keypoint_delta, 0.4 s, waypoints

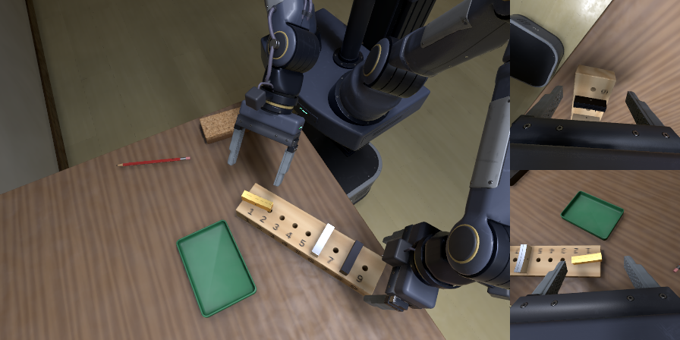R -16 534 299, -30 76 -58, -88 2 48, 90. L 202 568 114, -21 97 12, -46 1 -89, 100. Camera 646, -3 87 48, 100 3 0

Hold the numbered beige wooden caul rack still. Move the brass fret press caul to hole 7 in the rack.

R512516489502491493497486482 L504506495489497518507499497
